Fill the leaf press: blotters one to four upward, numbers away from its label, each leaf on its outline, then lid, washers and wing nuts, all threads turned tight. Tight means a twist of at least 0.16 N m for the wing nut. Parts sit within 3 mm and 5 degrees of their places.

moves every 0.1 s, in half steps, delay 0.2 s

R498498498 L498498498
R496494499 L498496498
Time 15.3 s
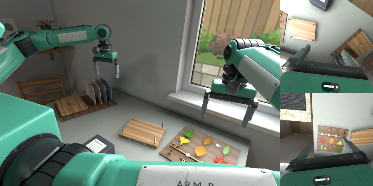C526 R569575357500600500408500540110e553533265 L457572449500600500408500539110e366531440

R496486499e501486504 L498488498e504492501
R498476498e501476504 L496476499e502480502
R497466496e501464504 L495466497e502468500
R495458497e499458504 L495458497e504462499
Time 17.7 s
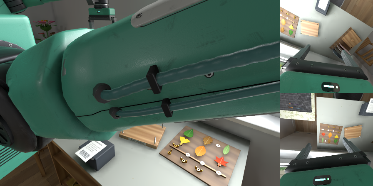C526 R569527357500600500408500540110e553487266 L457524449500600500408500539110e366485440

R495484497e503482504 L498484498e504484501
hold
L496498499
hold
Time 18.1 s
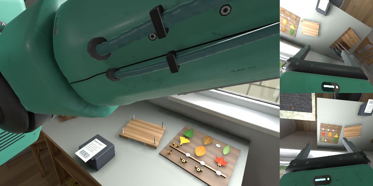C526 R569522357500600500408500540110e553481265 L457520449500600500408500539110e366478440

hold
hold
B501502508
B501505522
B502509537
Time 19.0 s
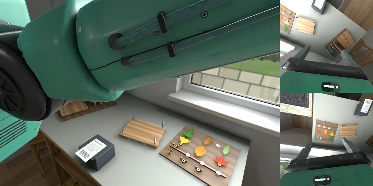C526 R561523376500600500405500531110e554481284 L440520456499600500404499530110e348479438

B503517565
B503515558
B503512547
B502508534
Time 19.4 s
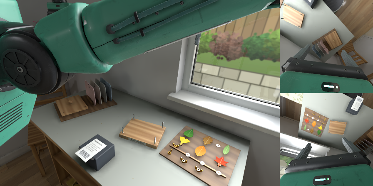C526 R536522411500600500401500511110e549481319 L402520466500600499400500510110e317478429

B501504518
hold
hold
hold
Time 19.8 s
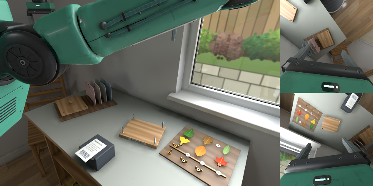C526 R521522427501600500400501500110e544481337 L381520467500600499400500499110e302478421

hold
hold
hold
L497498496
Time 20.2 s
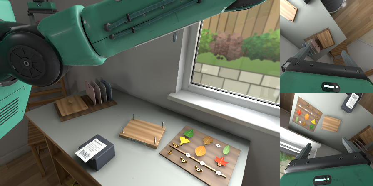C526 R523522427500600500400500500110e544481337 L383520466499600500400499499110e302478422

hold
hold
hold
R496498499
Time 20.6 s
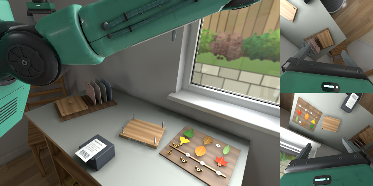C526 R522522427500600500400500500110e544481337 L382520467500600500400500499110e302478422

R498506502502506502500
R502518510507514507500e506514499
R508532519512522512500e509526496
R511546528515532518500e513538496
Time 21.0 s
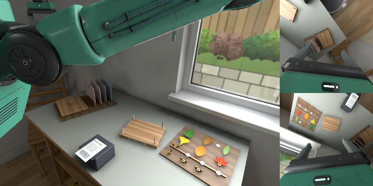C526 R522523427500600501400500502110e544482337 L382520467500600500400500499110e302478422

R511560537518542523500e515548493
R507570548521548527500e516560497
R500580557522554533500e516572499
R492588567521558539500e515582505
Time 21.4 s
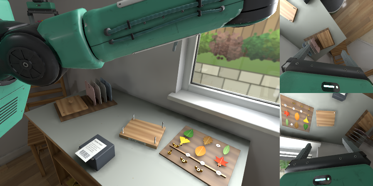C526 R525533434488598513404485525110e547490335 L382520467500600500400500499110e302478422

R483592574520560545500e512592512
R468598581518562552500e508600521
R451598586516562556500e504606532
R433594591513562561500e495610540
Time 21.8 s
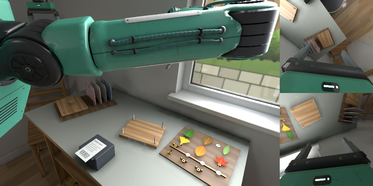C526 R524553449472588537431454557110e550507336 L382520467500600500400500499110e302478422

R414582595512556565500e487606551
R397574592510550565500e479598563
R382564587508544568500e472588570
R368548579506538568500e465580576
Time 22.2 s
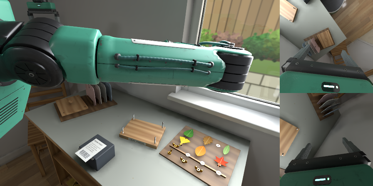C526 R511574470458567561489429570110e550529344 L382520467500600500400500499110e302478422

R360534568504532566500e460570581
R356520557504524564500e456558581
R358508546503516562500e454548582
R364498533502510557500e453538578
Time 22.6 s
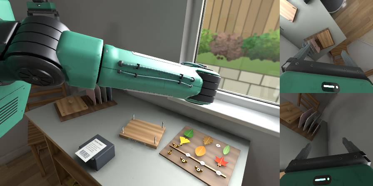C526 R484587488451541577545435562110e543546360 L382520467500600500400500499110e302478422

R376492523501506551500e454530569
R386486513502502544500e455522563
R403484503503500536500e461516554
R422484498501498530500e467510545
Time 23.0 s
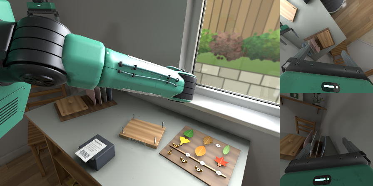C526 R455588497446516583573460556110e533554376 L382520467500600500400500499110e302478421

R440486497500498522500e474506535
R461490497501498514500e480502526
R479494496501498508500
hold
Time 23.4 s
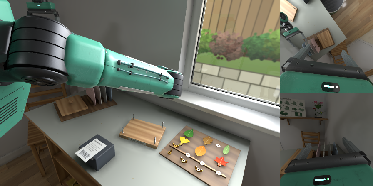C526 R438585499443502582580478556110e527556386 L382520467500600500400500499110e302478421

hold
hold
hold
R495496497
R495494495
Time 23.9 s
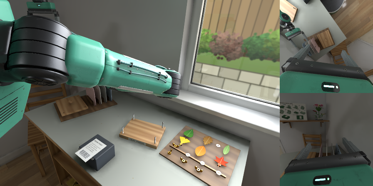C526 R436585498443500582580481556110e526556387 L382520467500600500400500499110e302478421

hold
hold
R497502496498500500477
R495524497496500503500
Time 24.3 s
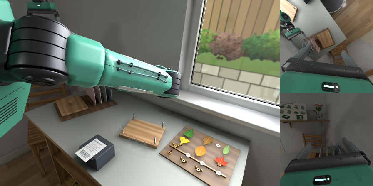C526 R435585498443500582580481556110e526556387 L382520467500600500400500499110e302478422

R495552497495500507460
R498580498494500509463e474528513
R496596499492500512463e467530518
R495602497490500512500e461536519
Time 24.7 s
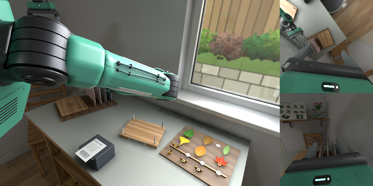C526 R435593498443500582581485557055e524559387 L382520467500600500400500499110e302478422

R497602494490500512500e459534520
R497580496494500509500
R498558498495500507500
R498530498
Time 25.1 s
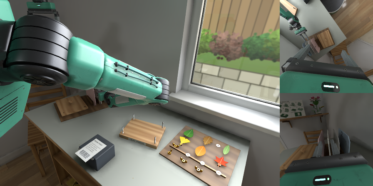C526 R435615498442500582582497558029e517566390 L382520467500600500400500499110e302478422

R499508496498500500500
hold
R498496498
hold
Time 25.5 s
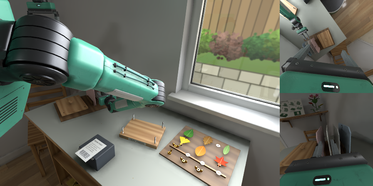C526 R435621498442500582582500558029e513569392 L382520467500600500400500499110e302478422

hold
hold
hold
R496498511500502500500
R491500526
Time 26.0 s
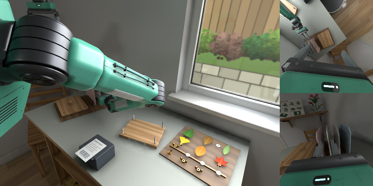C526 R435621498442501582582500558029e513569392 L382520467500600500400500499110e302478422

R481500532e469500532
R479502528e467488541
R478498526e466476547
R482496522e468468549
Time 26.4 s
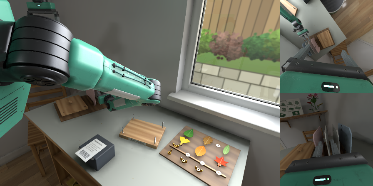C526 R433622504443500582582500557029e510569395 L382520467500600500400500499110e302478422

R490496512e477478533
Re488492514
hold
R499498496500500498471
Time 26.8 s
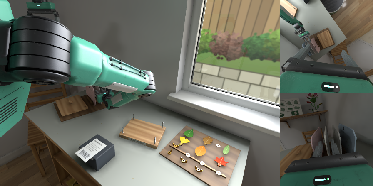C526 R430622508443500582582500557029e504564404 L382520467500600500400500499110e302478421

hold
R498498498
hold
hold
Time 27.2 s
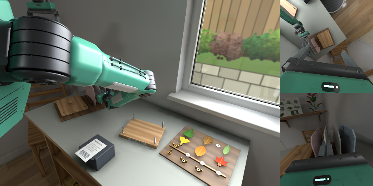C526 R430622508443501582582499557003e505563404 L382520467500600500400500499110e302478421

hold
R497476496
R497456496
R497450496500500502500
R497456496
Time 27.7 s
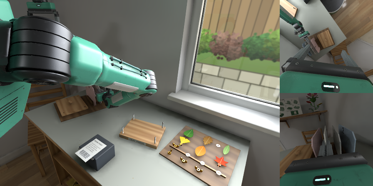C526 R430619508443501582582499557003e505563403 L382520467500600500400500499110e302478421

R498472498
R498488498
hold
hold
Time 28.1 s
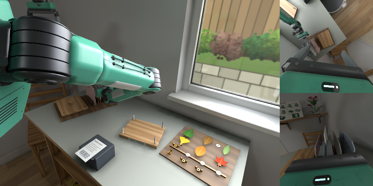C526 R430612508443501582582500557003e509560402 L382520466500600500400500499110e302478421

R500470498e507484503
R501438496e522470498
R506412487e537460489
R514402475e547456479
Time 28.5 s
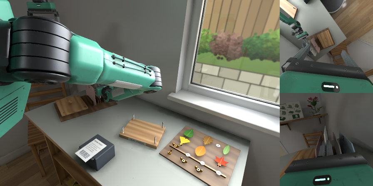C526 R430608508443500582582500557003e510558402 L382520467500600499400500499110e302478421

R527404460502500498500e557454465
R539416448505498493500e561452456
R543436447516496477500
R542454452531492456500
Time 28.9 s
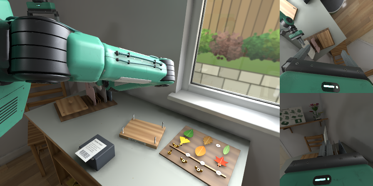C526 R435588502444501583583498556003e521549396 L382520467500600500400500499110e302478422

R537468459539490444500
R534478461542490439500
R534486463544490439500e527470469
R536490463544488439500e525468469
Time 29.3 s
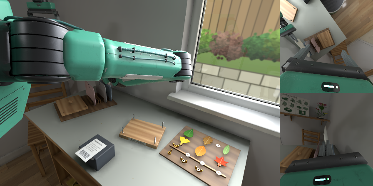C526 R444579492440503580572458556003e533539386 L382520467500600500400500499110e302478421

R536494463544488439500e523470469
R536500463544488441500
R538502465546486443500
R538506465546484443500
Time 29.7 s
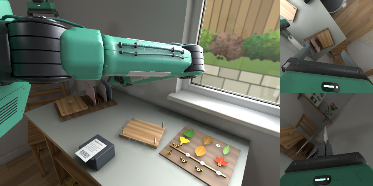C526 R453578484435507576537416539003e539533378 L382520467500600500400500499110e302478422

R539508467547484445500
R539512467549484444500
R539514467551484444500
R537516467551484446500
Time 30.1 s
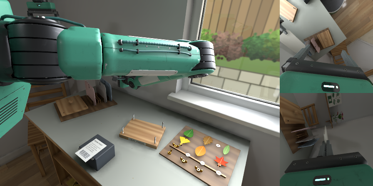C526 R462580477431511571492401507003e543529370 L382520467500600500400500499110e302478422

R537518469550482448500
R537520469550480448500
R537520471552480450500
R537522471554480451500
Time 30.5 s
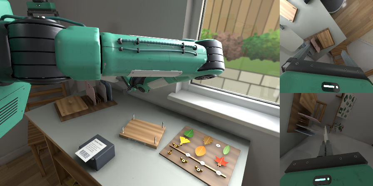C526 R471584470427515566454417468003e546527363 L382520467500600500400500499110e302478422

R537522471554480451500
R537524469554480451500
R535524471555478453500e501500496
R535524471555478453500e501498496
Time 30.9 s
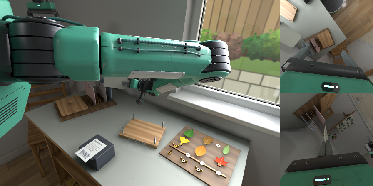C526 R480589464423518561438459433003e547527358 L382520467500600500400500499110e302478422

R536524473557478455500
R536526473557476457500
R536528473557474457500
R536528473557474457500
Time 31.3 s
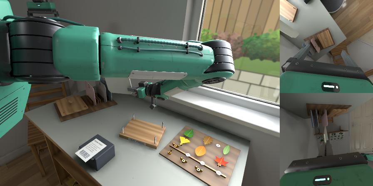C526 R488595458420522555446513417003e548527355 L382520467500600500400500499110e302478422

R536526473560474461500
R536528473560474461500
R536528473560474463500
R536528473560472463500
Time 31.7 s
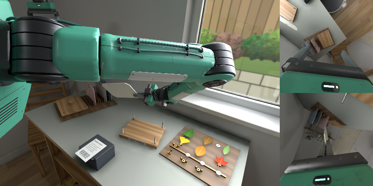C526 R497602452417525549475562425003e548528354 L382520467500600500400500499110e302478422

R536528473561472465500
R538528473559472467500
R547532467553474470500e496508511
R558538459544478476500
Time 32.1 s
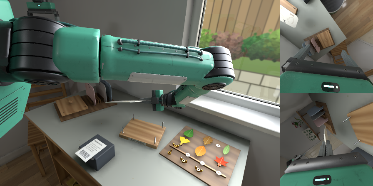C526 R505609447414529543510591459003e548530353 L382520467500600500400500499110e302478422

R571540454526488487500
R576542449509496494500
R565528456
R547516467
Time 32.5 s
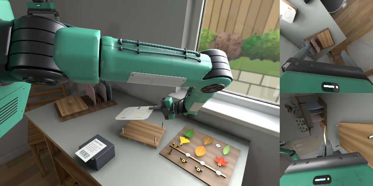C526 R520618438413531539528595487003e547533354 L382520467500600500400500499110e302478422

R523506482500500500500
hold
hold
hold
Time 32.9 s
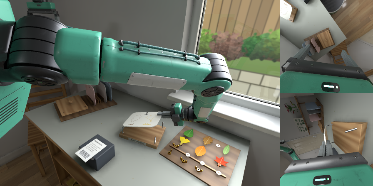C526 R528621432414531539529595487003e547535354 L382520467500600500400500499110e302478422

hold
R498518498
R498538498
R498540498
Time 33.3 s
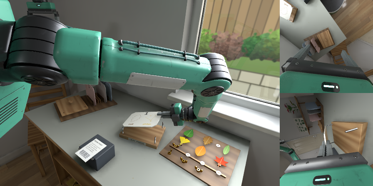C526 R528622432414531539529595487003e547535354 L382520467500600500400500499110e302478422

R498532498
R496524499
R498520498
R498510498
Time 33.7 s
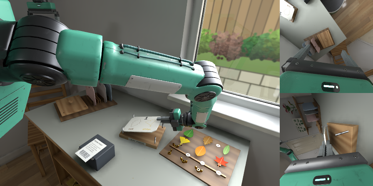C526 R528631432413531539528595487003e545542358 L382520467500600500400500499110e302478422

R498502498500500500525
hold
hold
hold
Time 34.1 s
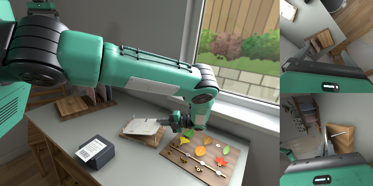C526 R528633432413531539528595487022e543544360 L382520467500600500400500499110e302478422

R497498496499500496500
R498506498496500487500
R498514498489500476500
R498518498486500470500
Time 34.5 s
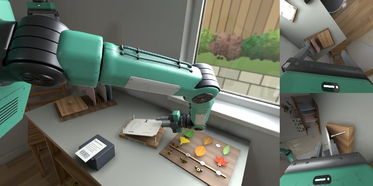C526 R528633432414534539531594486028e544544359 L382520467500600500400500499110e302478422

R497520496486500468500
R499520496486500468500
R502518498486500470500
R509514494492500477500
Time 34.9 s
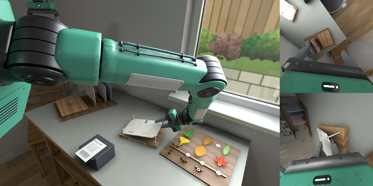C526 R528638432424555534550583477028e546538357 L382520467500600500400500499110e302478422

R515508491496500489500
R520504488
R522502488500500498500e498500509
R523496484499500496500
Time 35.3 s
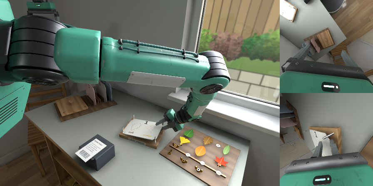C526 R531641431432567531561574472028e547534356 L382520467500600500400500499110e302478422

R521488480496498491500
R512480465487498474500
R502474455480500459500
R501468451479500453500
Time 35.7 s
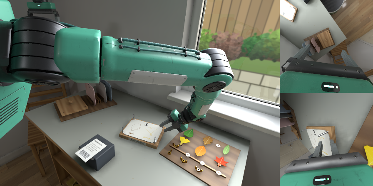C526 R536641427437572528566569470028e547532355 L382520467500600500400500499110e302478422

R502466453481500453500
R502468455482500455500
R503472461482500459500
R504476469484500466500
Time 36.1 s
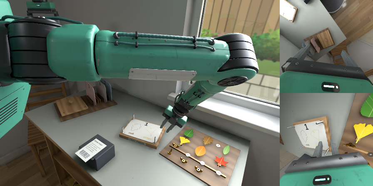C526 R536634417465592516584539462028e551522341 L382520466500600500400500499110e302478421

R505486481490500479500
hold
hold
hold
